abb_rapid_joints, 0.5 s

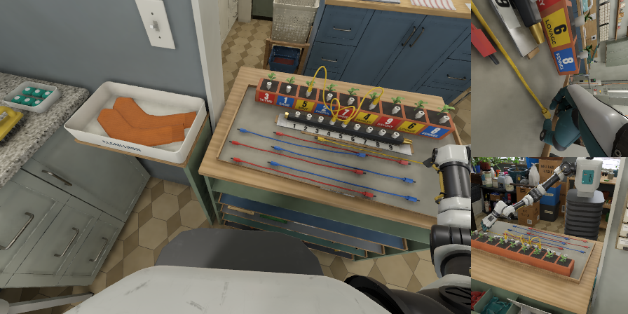R joints 24 45 51 15 -43 -12, 438 -739 22, -17 -52 -83, 97 -25 -5, 11, tips 17 28 106, 17 65 108, 6 43 74, -10 40 66, -21 39 59. Torso joints 384. Base. Head 3 57. Camera 69 -3 631, 53 3 -85, 6 -100 -1
MoveAbsJ [23.7,45.1,50.6,14.6,-43.2,-12.0], vmax, fine, tool0;
g_MoveTo 10.7;
Set_thumb [17.3,28.4,106.2];
Set_index [17.5,65.1,107.7];
Set_middle [6.5,43.2,74.3];
Set_ring [-10.0,39.9,66.2];
Set_little [-21.5,39.3,59.4];
Set_torso [383.6];
Set_base [0.0,0.0,0.0];
Set_head [3.3,56.9];

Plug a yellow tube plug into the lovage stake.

MoveAbsJ [24.8,44.1,47.6,13.8,-41.0,-12.8], vmax, fine, tool0;
g_MoveTo 11.3;
Set_thumb [17.3,28.4,106.3];
Set_index [17.4,64.9,107.6];
Set_middle [6.5,43.1,73.8];
Set_ring [-10.0,39.9,66.3];
Set_little [-21.2,38.7,58.9];
